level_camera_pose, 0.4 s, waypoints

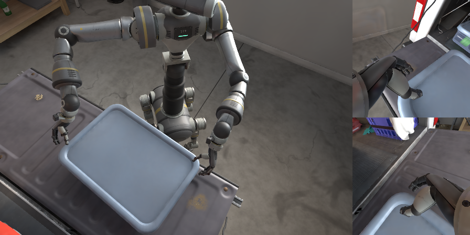R -480 943 440, 14 67 -73, -87 44 23, 51, tips 13 8 105, 20 71 106, 5 71 105, -8 34 55, -18 33 50. L 144 944 335, -75 64 -16, -49 -38 78, 51, tips 13 -8 104, 18 -71 106, 4 -71 105, -10 -72 102, -24 -73 92. Camera 1132, 4 85 53, 100 -5 0
R380736360514567427413544523051t500500500i500500500m500500500r500500500l500500500 L536736334425564484451462578051t500500500i500500500m500500500r500500500l500500500

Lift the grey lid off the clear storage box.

R380748359514567427413544523051r499500500 L534748333425564484451462578052t500501500
